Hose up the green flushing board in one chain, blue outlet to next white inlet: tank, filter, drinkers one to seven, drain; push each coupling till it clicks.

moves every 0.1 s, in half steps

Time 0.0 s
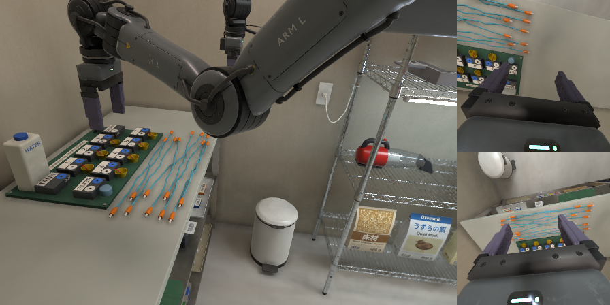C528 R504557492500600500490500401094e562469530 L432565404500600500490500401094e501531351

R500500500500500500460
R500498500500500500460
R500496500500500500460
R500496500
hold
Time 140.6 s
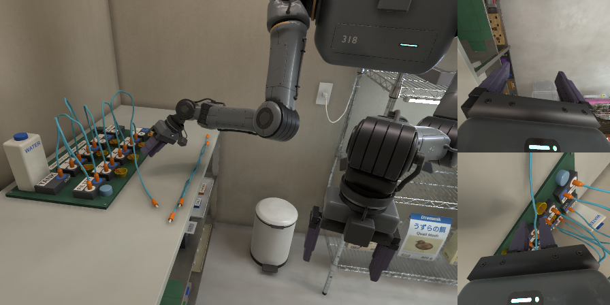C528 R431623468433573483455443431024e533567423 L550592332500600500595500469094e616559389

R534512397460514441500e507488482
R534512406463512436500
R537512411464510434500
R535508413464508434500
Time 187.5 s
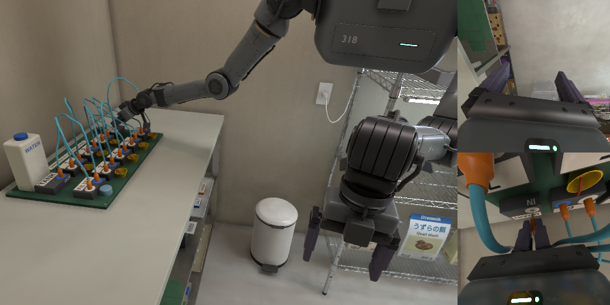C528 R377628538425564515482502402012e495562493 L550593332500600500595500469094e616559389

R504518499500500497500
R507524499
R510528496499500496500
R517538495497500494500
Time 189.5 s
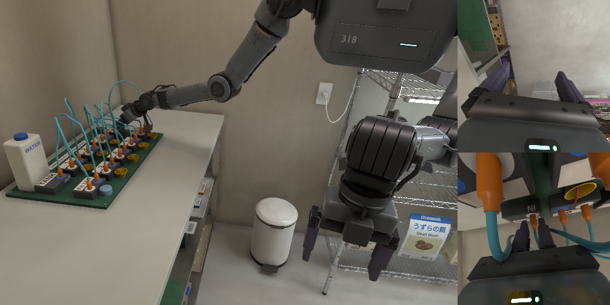C528 R381629537425564515482501402021e500566491 L550592332500600500595500469094e616559389

R571446487
R572440485500500500500
R575438486
R579442487499500499500
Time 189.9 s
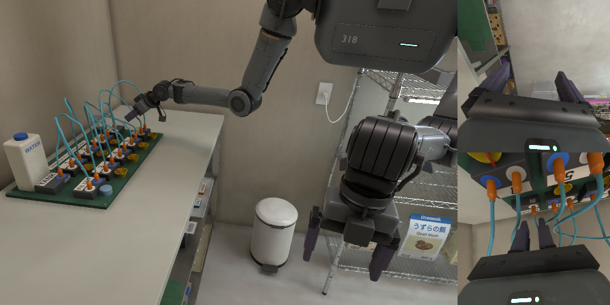C528 R397616533425564515482501402021e517574484 L550592332500600500595500469094e616559389

R584450488499502496500e558520465
R585458487499502493500
R588462487497502491540
R593468490496504490540
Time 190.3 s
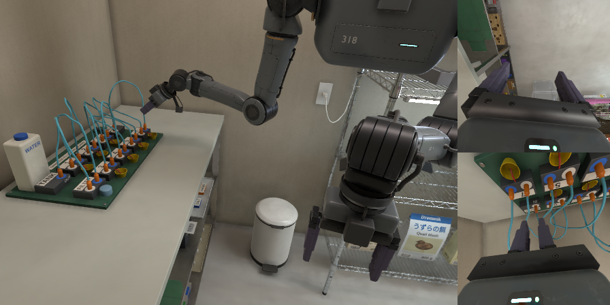C528 R416606531428568515480501402021e530578477 L550592332500600500595500469094e616559389

R595474491495504489540
R593476490495504489540
R586476491496504487540e509502472
R567484494496502490540
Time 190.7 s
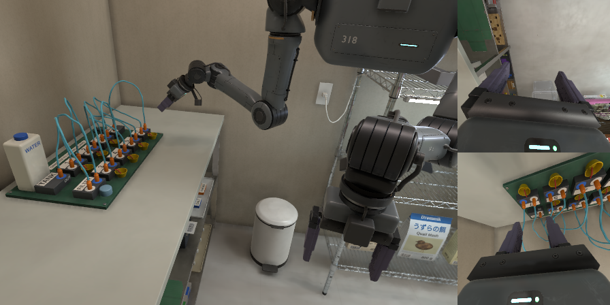C528 R437601529435574515477500403057e536579470 L550592332500600500595500469094e616559389

R541490496497502494537e506500503
R520494497e510500510
hold
R500500500
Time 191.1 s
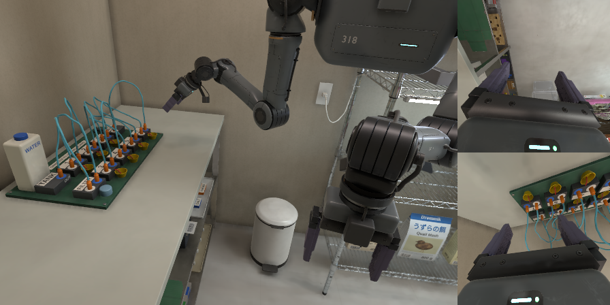C528 R442599528437576515476499403094e537579470 L550593332500600500595500469094e616559389

hold
hold
hold
hold
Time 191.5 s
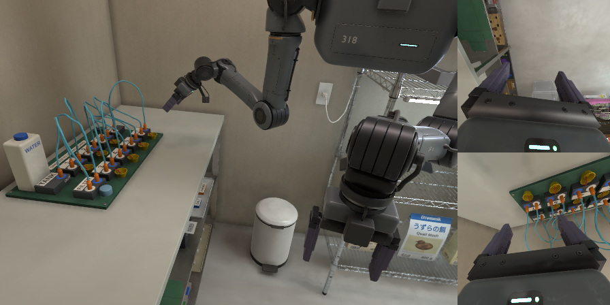C528 R442599528437576515476499403094e537579471 L550593332500600500595500469094e616559389

hold
hold
hold
hold
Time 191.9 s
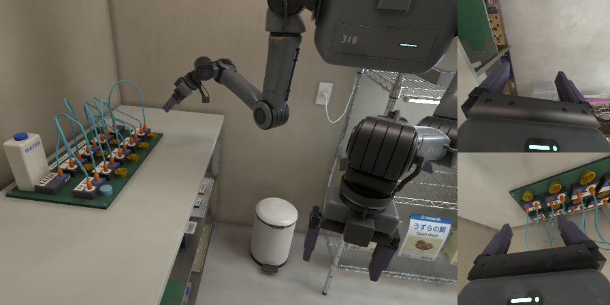C528 R442599528437576515476499403094e537579471 L550593332500600500595500469094e616559389

done
